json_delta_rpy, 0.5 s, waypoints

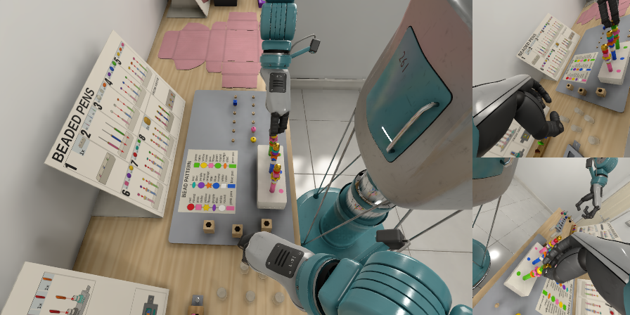R 361 -16 173, 0 0 -100, 3 100 0, 5, tips 14 37 124, 24 56 125, 7 58 126. L 393 311 212, 0 -1 -100, -86 51 0, 13, tips 17 -27 106, 17 -66 107, 6 -44 74. Base. Camera 438 398 660, 2 -55 -84, -100 -3 -1

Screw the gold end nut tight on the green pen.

{"right": {"position": {"x": -2.1, "y": 0.5, "z": 0.1}, "rotation": {"roll": 0.1, "pitch": 0.5, "yaw": -23.6}, "grip": 0.00, "thumb": {"thumb_x": 3.1, "thumb_y": 17.3, "thumb_z": -6.3}, "index": {"index_x": -2.1, "index_y": -7.4, "index_z": -2.8}, "middle": {"middle_x": -1.0, "middle_y": -8.8, "middle_z": -3.7}}, "left": {"position": {"x": 0.1, "y": 0.3, "z": -0.2}, "grip": 0.14, "thumb": {"thumb_x": -0.3, "thumb_y": -0.1, "thumb_z": -0.2}, "index": {"index_x": 0.0, "index_y": 0.1, "index_z": -0.1}, "middle": {"middle_x": 0.0, "middle_y": -0.2, "middle_z": -0.5}}}
